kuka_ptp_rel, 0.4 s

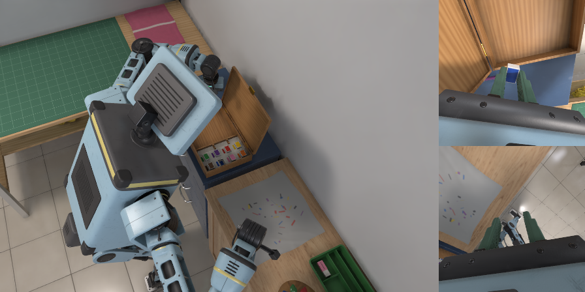R joints 133 100 -85 134 -79 105 -105, 303 -438 176, 1 0 -100, -64 -77 -1, 42. L joints 122 57 -89 106 92 -94 -67, 501 306 123, 0 1 -100, -90 44 0, 21. Torso joints 372. Base. Camera 31 -759 1445, 25 50 -83, 91 -42 1

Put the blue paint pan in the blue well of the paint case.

R: PTP_REL {A1 0.08, A2 -0.01, A3 0.10, A4 0.00, A5 0.09, A6 0.10, A7 0.04}
L: PTP_REL {A1 0.17, A2 -9.16, A3 0.20, A4 6.10, A5 0.74, A6 0.95, A7 23.28}
L: GRIP(0.0)
